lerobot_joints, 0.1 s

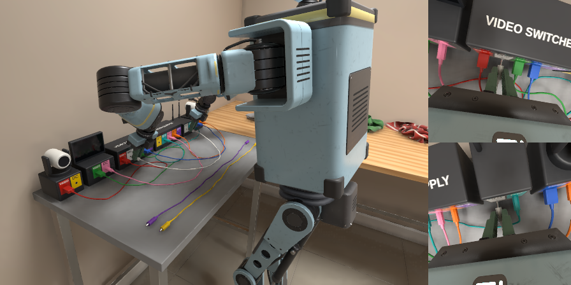R joints 88 23 -106 72 63 -49 53, 605 -137 853, 42 8 -91, 19 -98 0, 11. L joints 89 41 -110 94 50 -57 82, 537 250 852, 42 7 -90, 18 -98 0, 11. Torso joints 505. Base. Camera -282 781 1320, 57 -72 -39, -77 -64 4
{"right_j1.pos": 87.5, "right_j2.pos": 23.2, "right_j3.pos": -106.1, "right_j4.pos": 72.3, "right_j5.pos": 62.8, "right_j6.pos": -48.8, "right_j7.pos": 53.0, "right_grip.pos": 10, "left_j1.pos": 89.2, "left_j2.pos": 40.7, "left_j3.pos": -110.2, "left_j4.pos": 93.9, "left_j5.pos": 50.1, "left_j6.pos": -56.5, "left_j7.pos": 82.0, "left_grip.pos": 10, "t1.pos": 505.1, "forward.pos": 0.0, "left.pos": 0.0, "turn_left.pos": 0.0}

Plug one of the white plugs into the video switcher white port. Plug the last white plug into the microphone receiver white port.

{"right_j1.pos": 87.2, "right_j2.pos": 21.5, "right_j3.pos": -105.5, "right_j4.pos": 68.6, "right_j5.pos": 64.5, "right_j6.pos": -48.3, "right_j7.pos": 50.2, "right_grip.pos": 0, "left_j1.pos": 89.1, "left_j2.pos": 39.9, "left_j3.pos": -109.8, "left_j4.pos": 91.4, "left_j5.pos": 51.4, "left_j6.pos": -55.7, "left_j7.pos": 80.1, "left_grip.pos": 0, "t1.pos": 505.1, "forward.pos": -0.1, "left.pos": 0.0, "turn_left.pos": 0.0}
